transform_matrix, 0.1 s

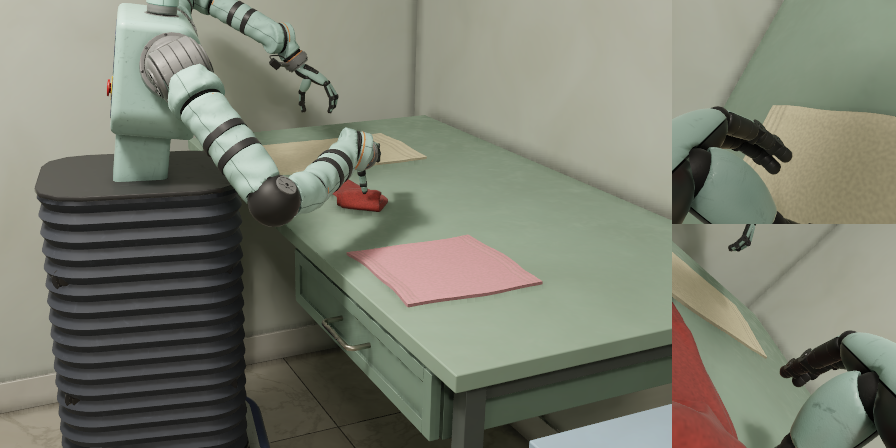R 467 -47 875, 25 46 -85, 40 75 52, 78, tips 13 -7 104, 17 83 106, 4 86 105. L 430 362 933, 0 0 -100, -96 30 0, 54, tips 13 -6 104, 18 -73 105, 3 -73 105. Base. Camera -10 -1937 1445, 20 92 -33, 98 -21 0
right matrix: -0.880 0.403 0.252 0.467 0.476 0.750 0.460 -0.047 -0.003 0.525 -0.851 0.875; gripper: 0.078; thumb: 0.013 -0.007 0.104; index: 0.017 0.083 0.106; middle: 0.004 0.086 0.105
left matrix: -0.295 -0.955 0.002 0.430 -0.955 0.295 -0.002 0.362 0.002 -0.003 -1.000 0.933; gripper: 0.054; thumb: 0.013 -0.006 0.104; index: 0.018 -0.073 0.105; middle: 0.003 -0.073 0.105
base: 0.000 0.000 0.000

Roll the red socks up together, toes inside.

right matrix: -0.882 0.401 0.249 0.464 0.472 0.752 0.460 -0.049 -0.003 0.523 -0.852 0.874; gripper: 0.077; thumb: 0.013 -0.004 0.104; index: 0.018 0.086 0.105; middle: 0.004 0.084 0.105
left matrix: -0.295 -0.955 0.002 0.430 -0.955 0.295 -0.002 0.362 0.001 -0.003 -1.000 0.933; thumb: 0.013 -0.005 0.104
